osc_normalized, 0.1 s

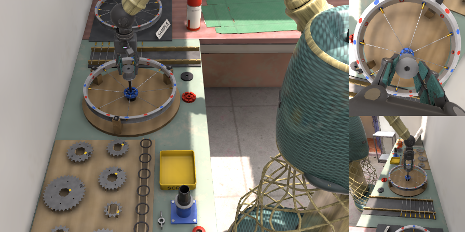R 763 -192 179, 0 0 -100, 98 19 0, 47. Base. Camera 375 949 1130, 12 -69 -72, -98 -18 0

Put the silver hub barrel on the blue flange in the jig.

[0.001, 0.000, -0.016, 0.000, 0.000, 0.000, 0.27, 0.000, 0.000, 0.000]
